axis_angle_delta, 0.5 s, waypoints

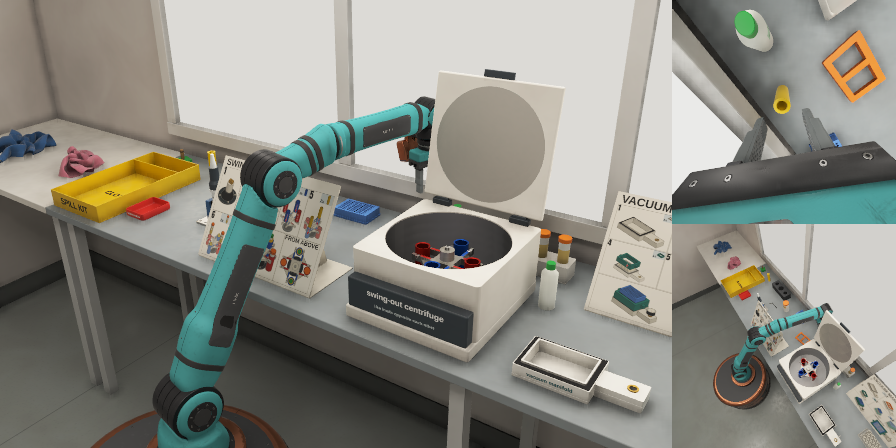R 906 -48 972, 0 0 -100, -99 16 0, 50. Base. Camera -558 -1258 1773, 60 67 -44, 73 -68 -3

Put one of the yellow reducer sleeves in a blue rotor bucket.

position: 0.0 -0.2 -0.6; rotation: -0.98 -0.10 -0.17 0.1
base: 0.0 -0.1 0.0
